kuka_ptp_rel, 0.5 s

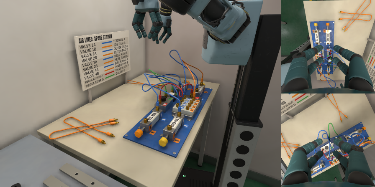R joints 121 29 -92 124 -73 100 47, 354 -91 384, 23 -23 -94, -70 -72 0, 26, tips 19 -21 131, 19 21 131, -19 21 131, -19 -21 131. L joints 121 59 -86 122 -60 107 52, 349 200 436, 0 0 -100, 96 -28 0, 26, tips 18 21 131, 19 -21 131, -19 -21 131, -19 21 131. Torso joints 842. Base. Camera 183 876 495, 26 -88 -40, -96 -27 -2

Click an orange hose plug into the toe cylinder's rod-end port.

R: PTP_REL {A1 0.06, A2 0.05, A3 0.06, A4 0.15, A5 0.07, A6 0.01, A7 0.11}
R: GRIP(26.7)
L: PTP_REL {A1 0.07, A2 0.03, A3 0.05, A4 0.13, A5 0.09, A6 0.01, A7 0.12}
SET_base({forward 28.6, left -7.6, turn_left -0.01})
